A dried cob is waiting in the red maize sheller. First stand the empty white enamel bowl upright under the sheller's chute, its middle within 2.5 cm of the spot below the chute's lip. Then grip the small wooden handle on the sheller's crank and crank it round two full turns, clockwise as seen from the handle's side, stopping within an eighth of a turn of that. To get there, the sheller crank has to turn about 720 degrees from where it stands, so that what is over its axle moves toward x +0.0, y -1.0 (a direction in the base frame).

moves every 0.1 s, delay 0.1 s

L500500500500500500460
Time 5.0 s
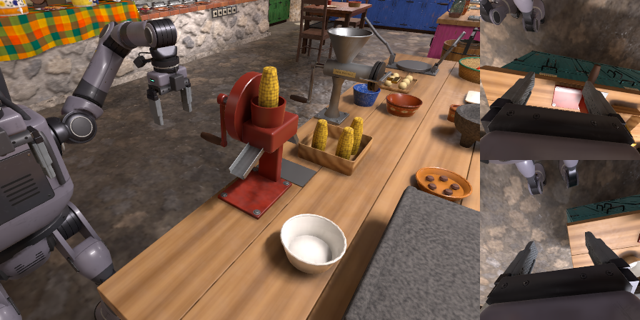C535 R402583346501600500561500579094e341542311 L449593436500600500561500579094e401553488

L499503494497502500460
L498508486493504500460
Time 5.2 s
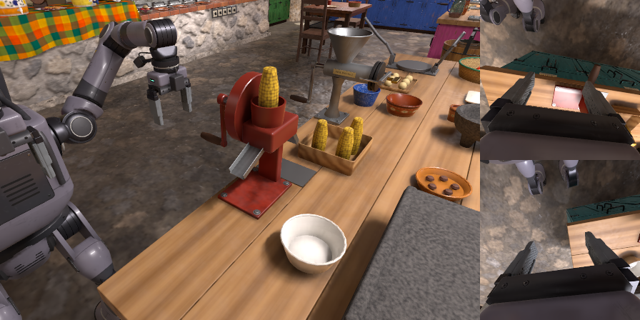C535 R402583346501600500561500579094e341542311 L449593435500600498562501578094e402553489

L497517473487508500500
L496525459480512499500
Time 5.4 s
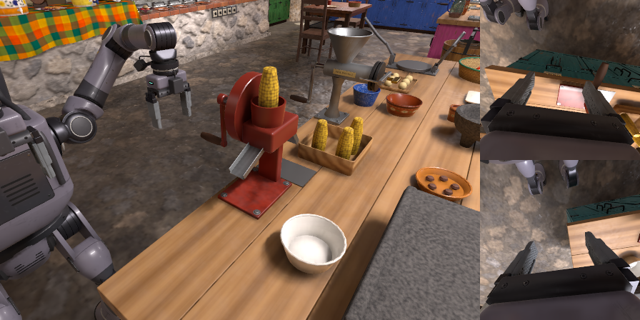C535 R402583346501600500561500579094e341542311 L448597430500599489566508574070e404557491

L495528451477515499479
L494529449475516499500e525539510
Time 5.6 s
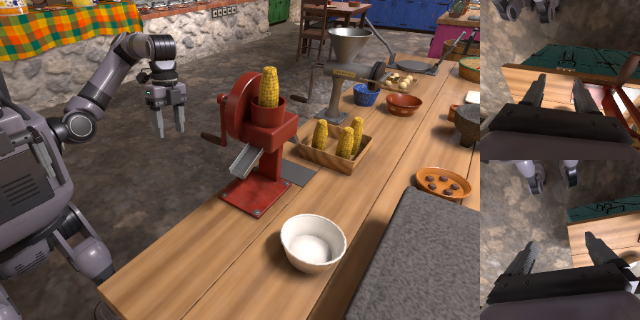C535 R402583347501600500561500579094e341542311 L447603419499596472574520564049e409565493

L493529448475516499500
L492528449475516499500
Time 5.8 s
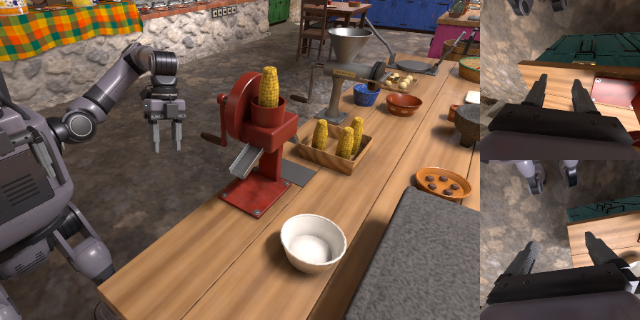C535 R402582346501600500561500579094e341542311 L446609408495589455581530550049e415573495

L492528449475516500500
L492528450474515500500
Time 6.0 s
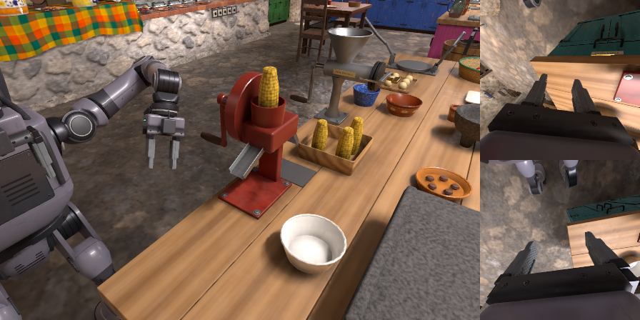C535 R402583346501600500561500579094e341542311 L444615397488579440587538533049e422585494

L492528451475515499500
L492527450475516498500
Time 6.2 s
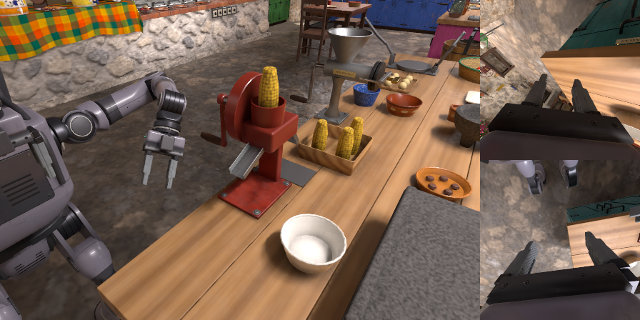C535 R402582346501600500561500579094e341542311 L442621386481566428590542515049e428600492

L496525450479513498500
L500521449485509496500
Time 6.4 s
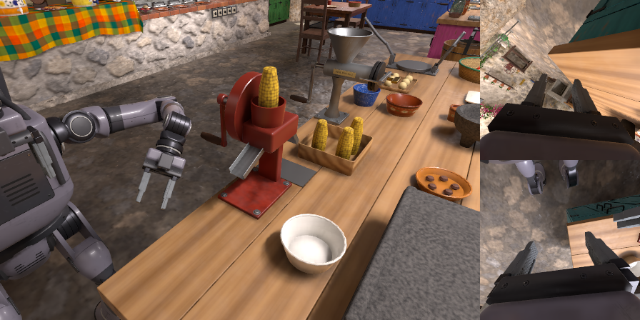C535 R402583347501600500561500579094e341542311 L441626375473554420591542498049e432619484

L508514449496503493500
L518506450508495490500
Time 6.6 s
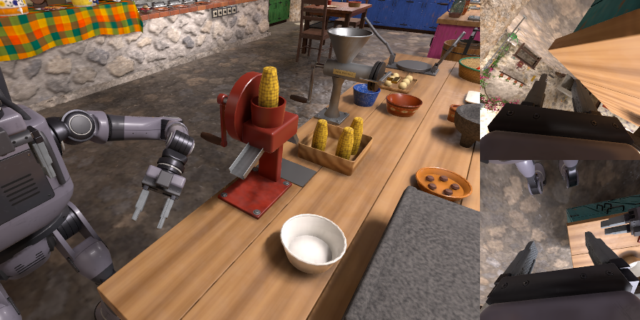C535 R402583346501600500561500579094e341542311 L443630361475553419593536494049e437629473

L528498454516489488500
L537494460520485487500
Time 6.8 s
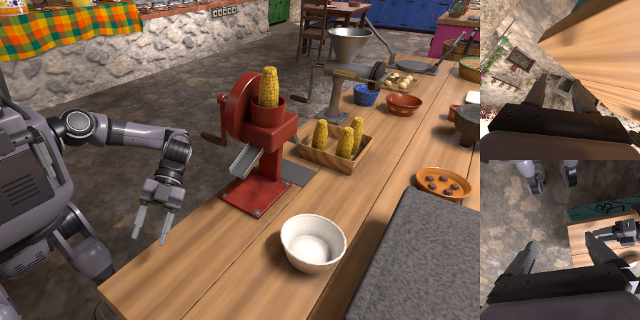C535 R402583346501600500561500579094e341542311 L448629353483561423596529503049e444628459

L546492472522483486500
L554491486522483486500
